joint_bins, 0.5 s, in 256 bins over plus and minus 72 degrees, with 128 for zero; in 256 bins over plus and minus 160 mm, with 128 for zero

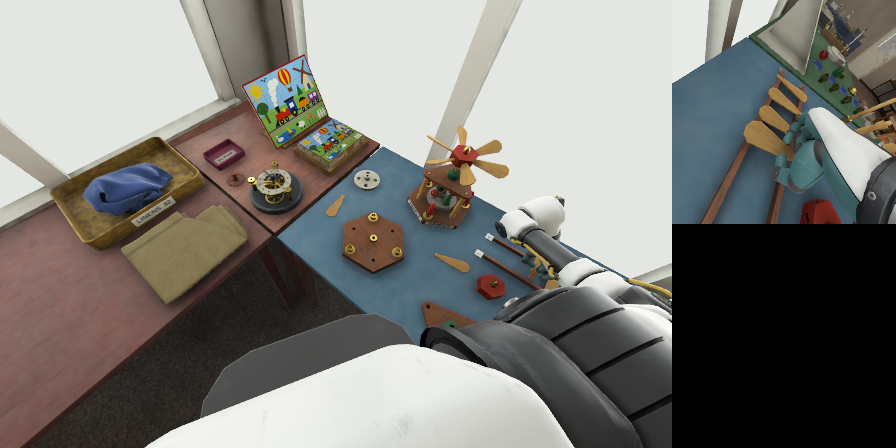R joints -16 56 74 38 -95 144, 151 -669 35, 0 0 -100, -90 -44 0, 9, tips 18 29 107, 18 62 109, 6 45 63, -10 43 56, -22 42 51. Torso joints 442. Base. Camera 57 -30 732, 52 -18 -83, -32 -95 0

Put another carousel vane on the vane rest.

133 122 122 119 131 124 25 128 123 130 127 135 131 128 128 128 128 128 128 128 128 128 128 128 128 128
